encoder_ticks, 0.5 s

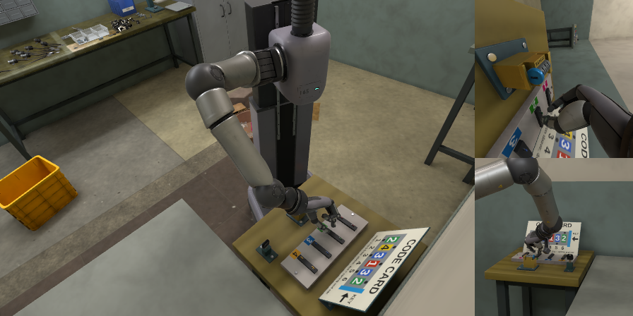R joints 125 44 18 97 26 -37 -167, 522 -141 40, 55 27 -79, -31 94 10, 3, tips 13 28 105, 13 50 105, 5 37 62, -8 34 55. Torso joints 702. Base. Camera 847 -413 695, -70 13 -70, 29 95 -11
3471,2548,2256,3150,2344,1630,152,3,13,28,105,13,50,105,5,37,62,-8,34,55,702,0,0,2048

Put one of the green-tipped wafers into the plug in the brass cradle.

3442,2571,2286,3146,2304,1642,168,3,13,28,104,13,51,105,5,37,62,-8,34,55,702,0,0,2048
